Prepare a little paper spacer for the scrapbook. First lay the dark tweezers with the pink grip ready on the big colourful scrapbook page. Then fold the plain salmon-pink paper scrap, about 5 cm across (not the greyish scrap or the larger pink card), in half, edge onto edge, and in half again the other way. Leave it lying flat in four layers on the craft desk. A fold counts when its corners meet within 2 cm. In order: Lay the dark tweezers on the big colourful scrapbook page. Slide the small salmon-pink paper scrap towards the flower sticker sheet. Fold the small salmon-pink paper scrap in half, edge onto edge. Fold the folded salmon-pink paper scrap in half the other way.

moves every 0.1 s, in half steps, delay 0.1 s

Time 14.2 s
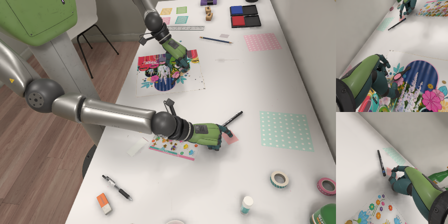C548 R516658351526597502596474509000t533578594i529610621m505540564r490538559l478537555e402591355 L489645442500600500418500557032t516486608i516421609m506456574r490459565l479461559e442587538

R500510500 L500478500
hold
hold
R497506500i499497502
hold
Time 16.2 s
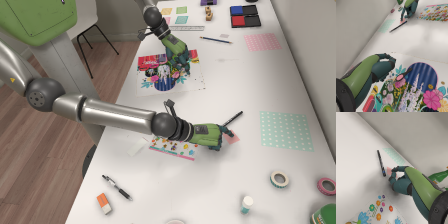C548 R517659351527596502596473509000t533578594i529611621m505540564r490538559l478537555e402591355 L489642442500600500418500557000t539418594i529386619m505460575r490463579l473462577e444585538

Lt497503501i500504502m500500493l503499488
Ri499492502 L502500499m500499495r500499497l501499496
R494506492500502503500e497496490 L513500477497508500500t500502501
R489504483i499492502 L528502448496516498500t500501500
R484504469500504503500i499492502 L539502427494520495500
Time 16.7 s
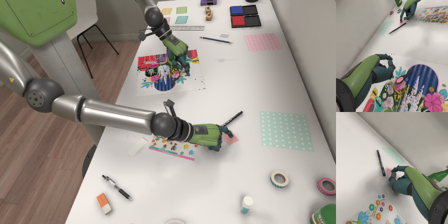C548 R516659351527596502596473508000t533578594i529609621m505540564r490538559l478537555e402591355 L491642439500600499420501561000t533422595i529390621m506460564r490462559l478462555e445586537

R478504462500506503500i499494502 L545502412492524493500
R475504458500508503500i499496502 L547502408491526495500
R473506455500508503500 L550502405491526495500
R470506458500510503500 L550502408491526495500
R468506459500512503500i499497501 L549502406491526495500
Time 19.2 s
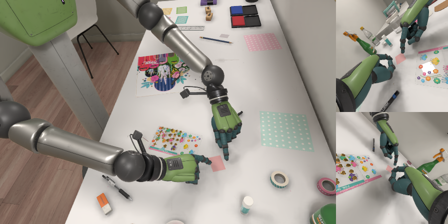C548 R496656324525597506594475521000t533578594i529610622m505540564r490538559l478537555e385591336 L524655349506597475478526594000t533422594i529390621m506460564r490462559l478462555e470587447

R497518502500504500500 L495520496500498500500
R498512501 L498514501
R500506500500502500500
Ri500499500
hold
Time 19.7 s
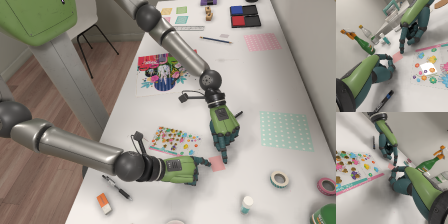C548 R495659325526597505595474518000t533578594i529611621m505540564r490538559l478537555e384593337 L523658349506597475477526594000t533422594i529389621m506460564r490462559l478462555e468587445

R500502500498500501500i500500499 Li500501500
R501502502i500499500 L499502498
R506502501 L496502498i500502500
R508500501i500498501 L495500496
R510502503 L493502498
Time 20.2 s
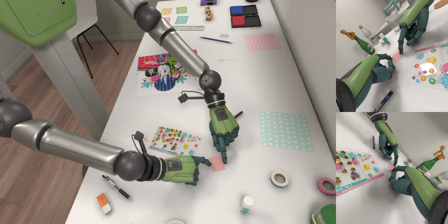C548 R496659325526597505595474518000t533578594i529610621m505540564r490538559l478537555e384593337 L523658348506597475477526594000t533422594i528390621m506460564r490462559l478462555e468587445

R508502504 L492500499i500502501
R507500502 L492500499i500503501
R508500501 L493500498
R508500501 L493498498i501502501
R508498501 L492498499
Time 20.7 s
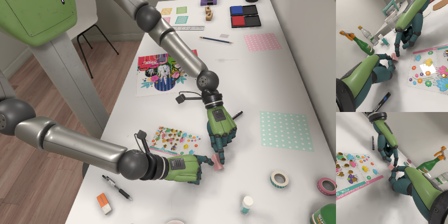C548 R498659325526597505595474518000t533578594i529610621m505540564r490538559l478537555e387592338 L521658348506597475477526594000t533422594i528391621m506460564r490462559l478462555e468588446

R508498501 L493498501
R510500503 L493498498
R508500501 L493500498
Li501500500
L497500500
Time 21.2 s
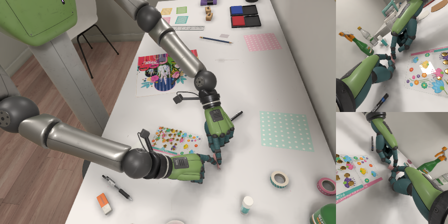C548 R500658326525597504595474518000t533578594i529609621m505540564r490538559l478537555e389591339 L519658348506597475477526594000t533422594i529392622m506460564r490462559l478462555e468589448

R500500500i500501500 Li500499500
Li500499500
Li500499500
hold
L503500500
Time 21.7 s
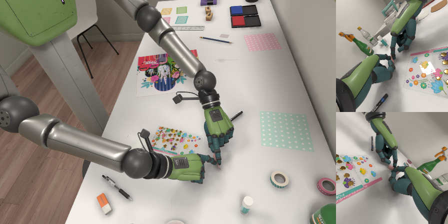C548 R500658325525597504595474518000t533578594i529609622m505540564r490538559l478537555e389591339 L519658348506597475477526594000t533422594i529391622m506460564r490462559l478462555e468590448

R497502500 L506500498i500499499
L509498498i500499499
R496502498 L508496501
R499502498 L507490502
R500502500 L503486500
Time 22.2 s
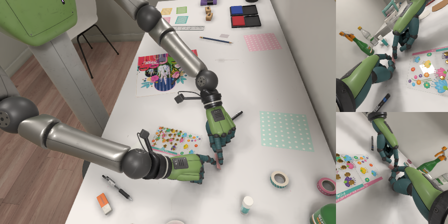C548 R499659325525597504595474518000t533578594i529611621m505540564r490538559l478537555e389591339 L520657348506597475477526594000t533422594i529390621m506460564r490462559l478462555e468589447

L497488500
R503500500i499498500 L492490499
L489496499
L489498499e505500509
R500502500 L490500497
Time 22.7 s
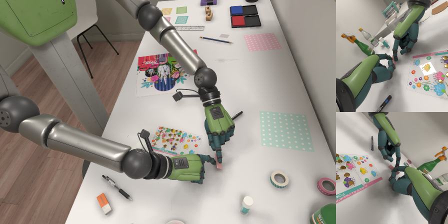C548 R500659325525597505595474518000t533578594i528610621m505540564r490538559l478537555e389591339 L519655347506597475477526594000t533422594i529390621m506460564r490462559l478462555e469589450

Ri500498501 L493500498
R496500498 L492502499
R492498499 L492502499
R488498497i500499501 L489504499
R486500498 L489506499
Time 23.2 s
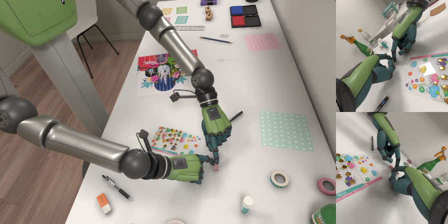C548 R499658325525597504595474518000t533578594i529609622m505540564r490538559l478537555e388591339 L516655347506597475477526594000t533422594i529389621m506460564r490462559l478462555e469590451

R483500498 L492508499
R482498496i500499500 L493510498
R484498495i500499500 L494510499
R486496498i500501500 L497508500
R489492499e483498485 L499508498
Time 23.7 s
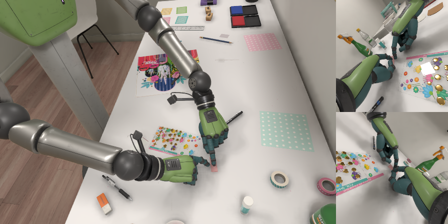C548 R494658324525597504595474518000t533578594i529608622m505540564r490538559l478537555e383593336 L514657347506597475477526594000t533422594i529389621m506460564r490462559l478462555e468591451

R494490499 L499508498
R499492498
Ri500500499 Li500501501
Li500502501
hold
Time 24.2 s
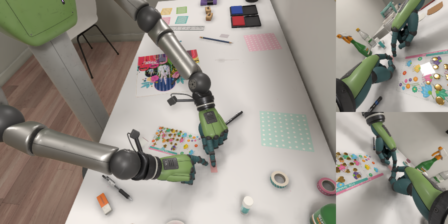C548 R493657324525597504595474518000t533578594i529609622m505540564r490538559l478537555e380592334 L514658346506597475477526594000t533422594i529388621m506460564r490462559l478462555e467591450

R502500499
R507500492 Li499503501
R512502486 L500504500
R516504485
R513506487 Li499504502
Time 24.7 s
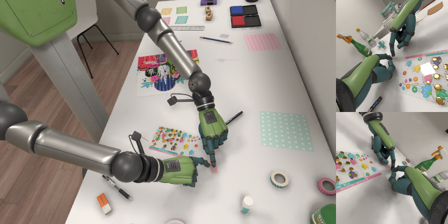C548 R495657322525597505595474518000t533578594i529610621m505540564r490538559l478537555e382592335 L514658346506596474477526594000t533422594i529389621m506460564r490462559l478462555e467591450

R511508494
R508510497 L500504503
R503512500 Li500504502
R499510498 L501504502
R497510500i500499501 L500498500
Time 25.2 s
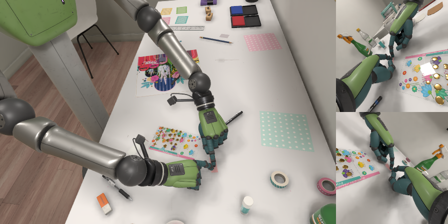C548 R497659321526597505595474518000t533578594i529610621m505540564r490538559l478537555e387590337 L514658347506596474477527594000t533422594i529389621m506460564r490462559l478462555e467591451

L497492500i500505501
L492490503i500505501
L491488507i500501500
L493496511i500497499
Ri499496502 L493506511
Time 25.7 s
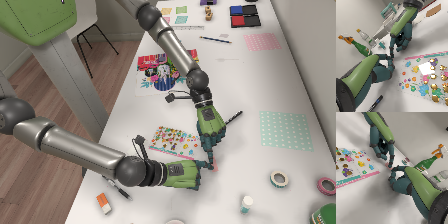C548 R497659321526596505595473518000t533578594i529612621m505540564r490538559l478537555e387591337 L513656348506597475477526594000t533422594i529393623m506460564r490462559l478462555e468592453

L496510505
Ri499495502 L500510503
L502510503i500499500
Ri500495502 L501512504
Ri500495502
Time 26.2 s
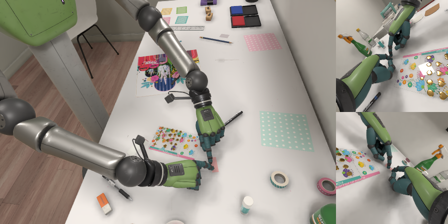C548 R497659321526596505595473518000t533578594i529612621m505540564r490538559l478537555e387591337 L512658349506596474477526594000t533422594i529389621m506460564r490462559l478462555e468593455

Ri500494502
R499504498 L500504500
R499500498i500494502 L500500497i500503501
R497496500i500494501 L500494497
R497492500 L499490498i500503500
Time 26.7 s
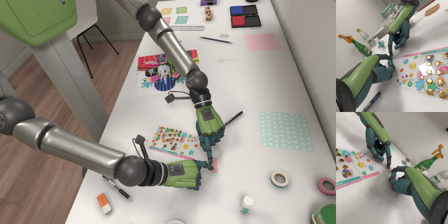C548 R497658321526596505595474518000t533578594i529609622m505540564r490538559l478537555e387591337 L512658349506596474477526594000t533422594i529389621m506460564r490462559l478462555e468593455

R499488496 L499486506
R500484490i500502500 L503484513i500499500
R505486486i500504499 L506488518
R511492484i500504499 L511492517
R509496488i500503499 L511498514
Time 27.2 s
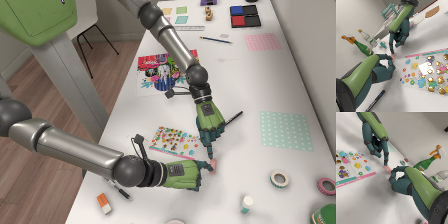C548 R497655319525597504595475518000t533578594i529608622m505540564r490538559l478537555e387590335 L513654352506597475477526594000t533422594i529390622m506460564r490462559l478462555e469593459

hold
hold
hold
R496504505500516500500 L503502498500504500500
R494504512498532501500 L509502495500510500500
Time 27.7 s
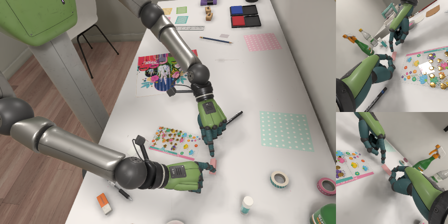C548 R498655318525597504595475517000t533578594i529610621m505540564r490538559l478537555e389588336 L514654353506597475477526594000t533422594i529390622m506460564r490462559l478462555e470593460

R492504519500536500500 L511500494500512500500
R493502521502536499500 L512500496500512500500
R494504518502536499500 L510502497500510500500
R494504512500532500500 L508502497500508500500
R496508505500520500500e492522526 L503506498500506500500
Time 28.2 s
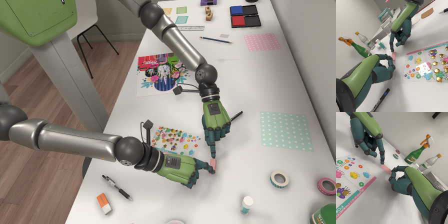C548 R496656322525597496596474485000t533578594i529610621m505540564r490538559l478537555e379595337 L516655352503597474487526596000t533422594i529390622m506460564r490462559l478462555e470590455

R498512501e500506510 L502510499
R499512498498502501500e502500503 L500512500
R500510500 L500510500
R500508500 L500510500
R500506500 L500508500
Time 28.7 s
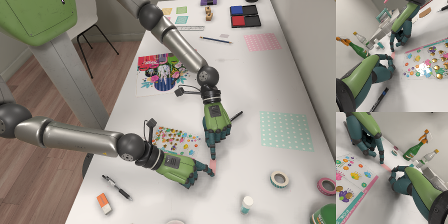C548 R496659323525597494594474480000t533578594i529610621m505540564r490538559l478537555e379598341 L517657352503597474489526596000t533422594i529390622m506460564r490462559l478462555e469590452

L501506502
L501506502
R500504500i500498501
L500504500i499501500
hold
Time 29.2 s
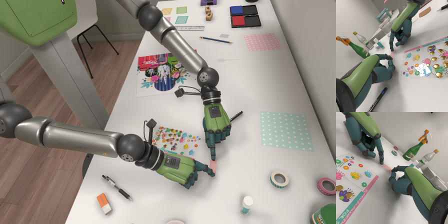C548 R496659323525597494594474480000t533578594i529611621m505540564r490538559l478537555e379598341 L517658352503596474489526596000t533422594i529389621m506460564r490462559l478462555e469590452

hold
L500504497i499502501
R500502503i500497501 L499502496i499503501
R501502504 L499502496
L499502496i500503501
